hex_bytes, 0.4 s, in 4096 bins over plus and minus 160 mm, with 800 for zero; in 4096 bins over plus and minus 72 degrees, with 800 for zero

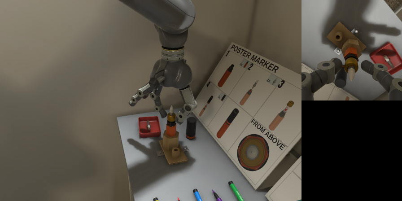R 54 388 596, 0 100 -1, -80 1 59, 33, tips 0 -29 176, 30 124 157, 0 27 178, -30 124 157. Camera 519, -1 50 87, 100 2 0

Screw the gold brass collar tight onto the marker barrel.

8077F97FD7F97FE3DED6380083C8018008008008007C3801800800800
